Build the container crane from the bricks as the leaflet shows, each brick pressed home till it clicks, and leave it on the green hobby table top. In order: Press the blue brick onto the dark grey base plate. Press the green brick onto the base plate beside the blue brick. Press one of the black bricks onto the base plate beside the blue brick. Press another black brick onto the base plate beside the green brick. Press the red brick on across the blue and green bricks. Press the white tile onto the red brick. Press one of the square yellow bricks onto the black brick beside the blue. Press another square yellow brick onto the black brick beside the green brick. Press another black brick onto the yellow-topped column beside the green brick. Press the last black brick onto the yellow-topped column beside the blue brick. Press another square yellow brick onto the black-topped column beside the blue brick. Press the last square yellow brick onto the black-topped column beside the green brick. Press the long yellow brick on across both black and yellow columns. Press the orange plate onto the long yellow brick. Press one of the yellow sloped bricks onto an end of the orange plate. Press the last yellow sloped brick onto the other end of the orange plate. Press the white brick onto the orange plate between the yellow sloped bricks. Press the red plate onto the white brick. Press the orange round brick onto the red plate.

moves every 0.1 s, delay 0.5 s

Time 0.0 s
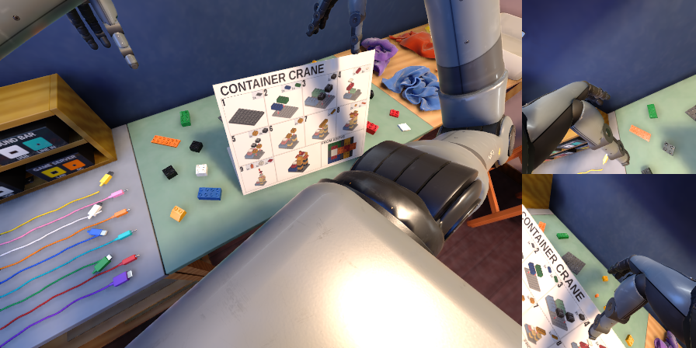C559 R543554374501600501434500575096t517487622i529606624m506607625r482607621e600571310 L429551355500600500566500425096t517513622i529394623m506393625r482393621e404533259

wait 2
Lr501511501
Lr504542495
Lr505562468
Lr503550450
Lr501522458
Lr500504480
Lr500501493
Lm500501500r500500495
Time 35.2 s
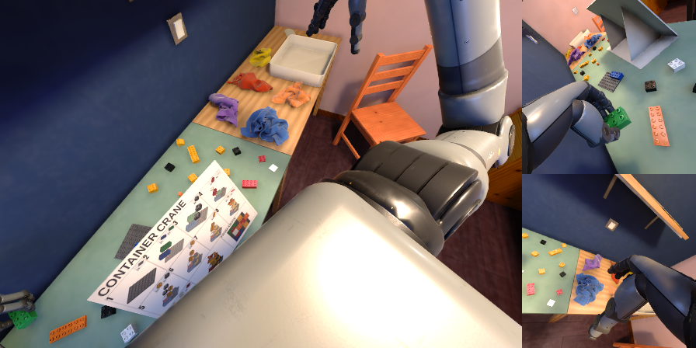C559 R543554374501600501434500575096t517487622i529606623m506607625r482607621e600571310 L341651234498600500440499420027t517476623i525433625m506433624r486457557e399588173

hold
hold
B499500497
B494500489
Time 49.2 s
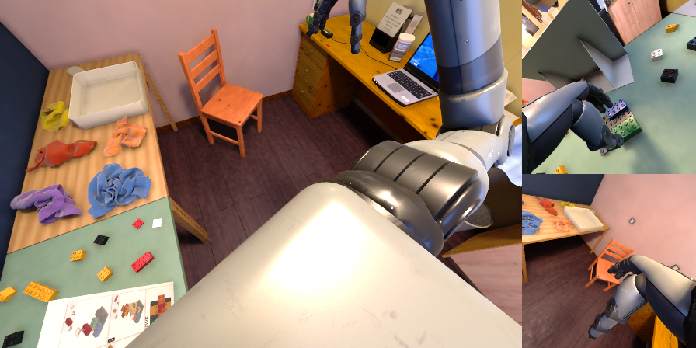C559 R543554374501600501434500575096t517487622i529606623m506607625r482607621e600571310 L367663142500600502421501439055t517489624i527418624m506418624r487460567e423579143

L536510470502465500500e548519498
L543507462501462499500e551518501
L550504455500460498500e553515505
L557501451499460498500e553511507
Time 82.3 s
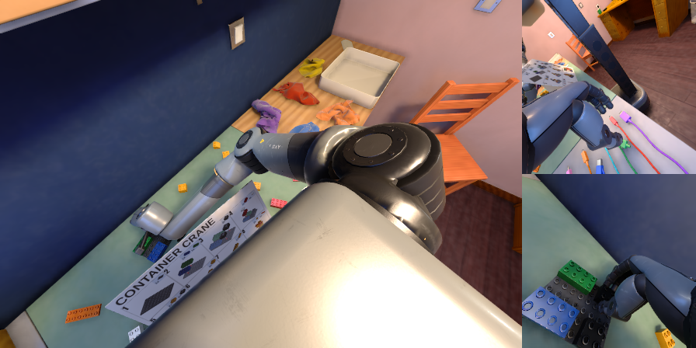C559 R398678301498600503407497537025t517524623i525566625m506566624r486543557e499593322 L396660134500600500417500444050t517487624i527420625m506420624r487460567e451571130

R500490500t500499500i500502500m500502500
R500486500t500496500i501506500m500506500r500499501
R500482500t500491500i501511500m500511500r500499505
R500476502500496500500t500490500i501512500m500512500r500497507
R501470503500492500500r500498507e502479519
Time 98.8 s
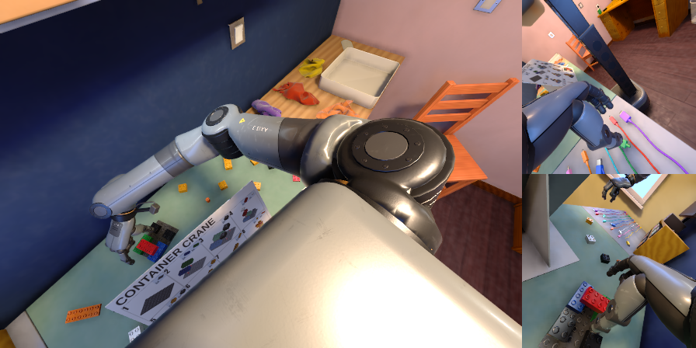C559 R401661284500600501461500408050t517501623i528592625m506544575r487540567e486574326 L396660134500600500417500444050t517487624i527420625m506420624r487460567e451571131

R532503545500506499500t501500500i500499498m500501500r500501500e534494519
R533502544500506499500t501508499i500492497m500500498r500500498e535494517
R535502543500505499500t500500498i500500498m500499500r500500499e536496514
R538503541500505500500t500503498i500497497e537494513
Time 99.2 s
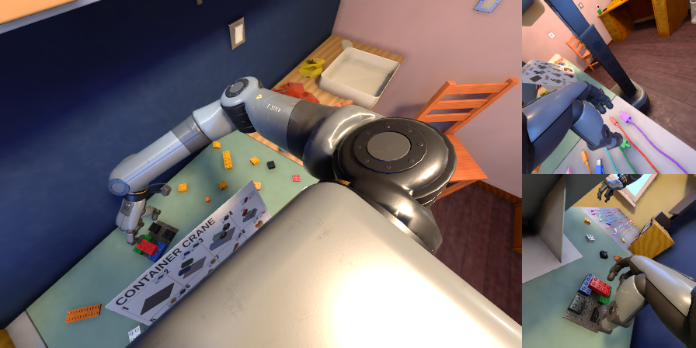C559 R410656300499600500454500411028t517516610i527578612m506544575r487540567e499569338 L396660134500600500417500444050t517487624i527420625m506420624r487460567e451571130

R540503538500505500500t499497498i500503499m500500501r500500501
R542503536500505499500r500500501
R543501534500505499500
R545502531500505500500t500499500e539492503
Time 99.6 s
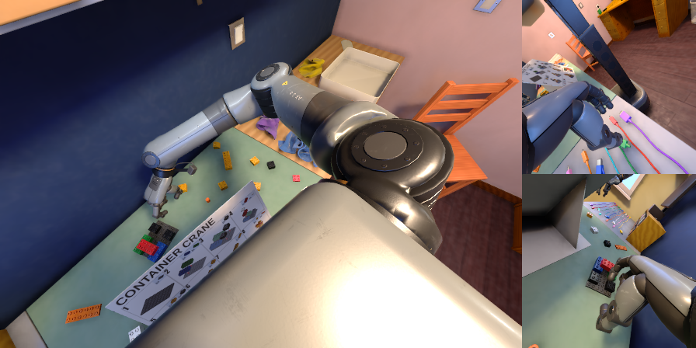C559 R424657320499600500447500415023t518519610i526573610m506544574r487540565e515567346 L396660134500600500417500444050t517487624i527420625m506420624r487460567e451571131

R547503529500506500500e536489502
R548503527501506499500
R550502523501505499500
R551502520500505500500
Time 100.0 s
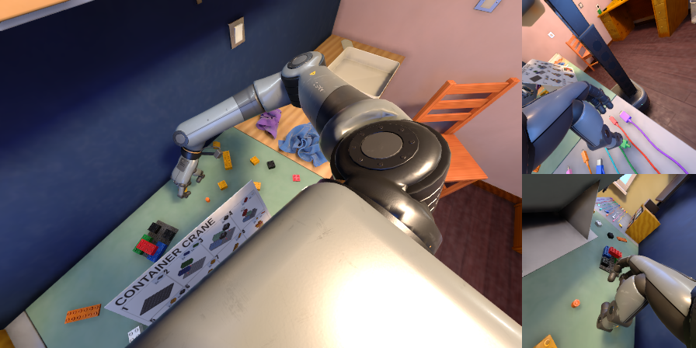C559 R442658336500600500440500420026t517517608i527575609m506544575r487540566e532564349 L396659134500600500417500444050t517487624i527420625m506420624r487460567e451571130

R552503517500505500500
R553503514500505499500e534485491
R554502511500505499500e531484490
R555502507500506500500e532486487
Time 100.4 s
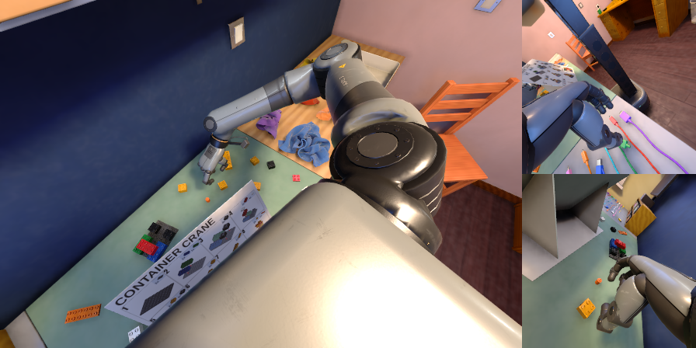C559 R463659348500600501434500425027t517516608i527576609m506544575r487540566e549560349 L396659134500600500417500444050t517487624i527420625m506420624r487460567e451571130

R555503503500506500500e531484486
R556503500500505499500
R555502495500505499500
R554502492500505499500
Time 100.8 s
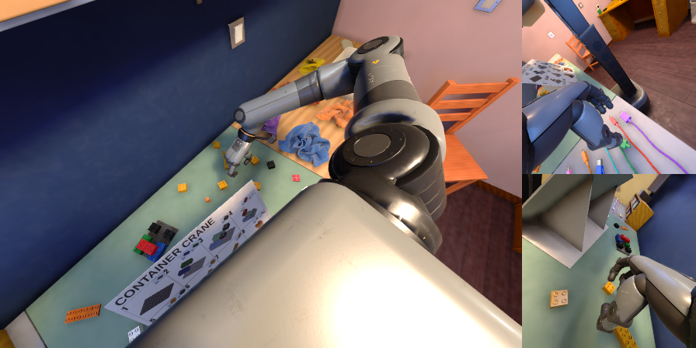C559 R486660355500600501428500430027t517516608i527576609m506544575r487540566e564554345 L396660134500600500417500444050t517487624i527420625m506420624r487460567e451571130

R553503488500505500500
R553503484500505500500
R552504480500506499500
R549506479500506499500
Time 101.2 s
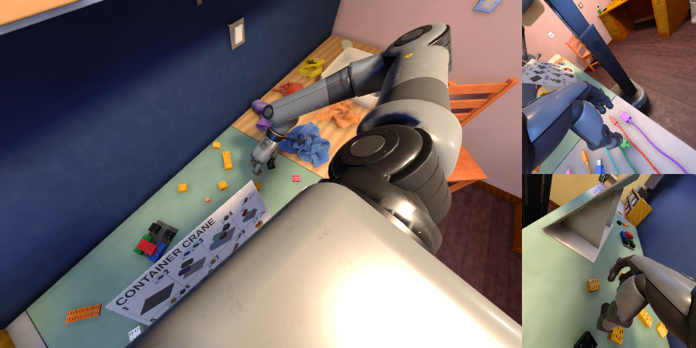C559 R510662355500600501423500437027t517516608i527576609m506544575r487540566e577548338 L396660134500600500417500444050t517487624i527420625m506420624r487460567e451571130

R540514481500505499500
R530521486500505499500
R516525491499504500500
R506525498500503500500
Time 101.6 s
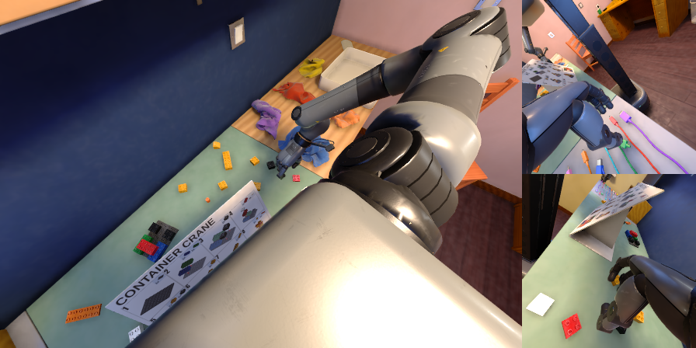C559 R533663349499600501418500443027t517516608i527576609m506544575r487540566e585540331 L396660134500600500417500444050t517487624i527420625m506420624r487460567e451571130

R500521500
R500514500
R499508499
R500504500
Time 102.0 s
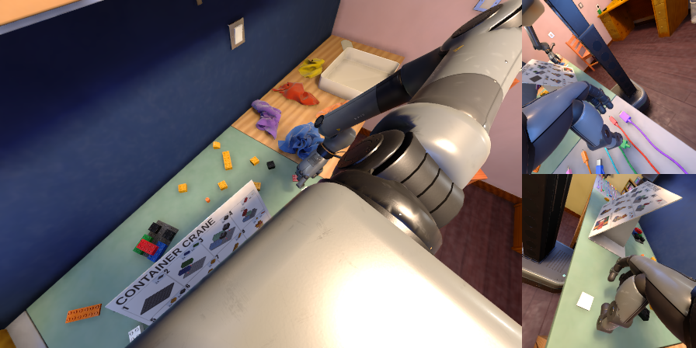C559 R548670342500600501413501450027t517516608i527576609m506544575r487540566e587542330 L396660134500600500417500444050t517487624i527420625m506420624r487460567e451571131

R500502500
hold
hold
hold
